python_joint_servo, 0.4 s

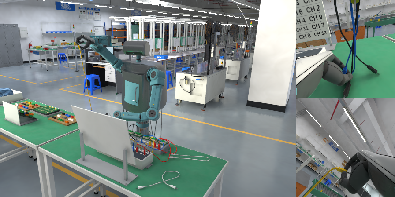R joints 140 21 -95 97 43 -76 83, 557 -43 711, 82 0 -57, 57 0 82, 1, tips 19 35 106, 19 56 109, 7 45 63. L joints 25 21 -57 94 -13 -64 109, 485 74 19, 28 -42 -86, -83 -56 0, 0, tips 19 -38 123, 16 -54 124, 7 -44 66. Torso joints 380. Base. Camera 1275 1563 832, -62 -73 -28, -76 65 1
right.servo_j([2.437, 0.360, -1.655, 1.684, 0.751, -1.334, 1.457])
right.gripper.move(0.001)
right.move_thumb(0.019, 0.035, 0.106)
right.move_index(0.019, 0.056, 0.109)
right.move_middle(0.007, 0.045, 0.063)
left.servo_j([0.431, 0.362, -1.001, 1.642, -0.226, -1.111, 1.901])
left.gripper.move(0.000)
left.move_thumb(0.019, -0.038, 0.123)
left.move_index(0.016, -0.054, 0.124)
left.move_middle(0.007, -0.044, 0.066)
torso.move(0.380)
base.move(0.000, 0.000, 0.000)

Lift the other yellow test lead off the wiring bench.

right.servo_j([2.431, 0.364, -1.679, 1.726, 0.731, -1.346, 1.506])
right.gripper.move(0.000)
right.move_thumb(0.022, 0.053, 0.095)
right.move_index(0.022, 0.040, 0.097)
right.move_middle(0.007, 0.044, 0.063)
left.servo_j([0.429, 0.360, -1.003, 1.631, -0.228, -1.108, 1.902])
left.move_thumb(0.016, -0.040, 0.123)
left.move_index(0.016, -0.051, 0.123)
left.move_middle(0.006, -0.044, 0.066)
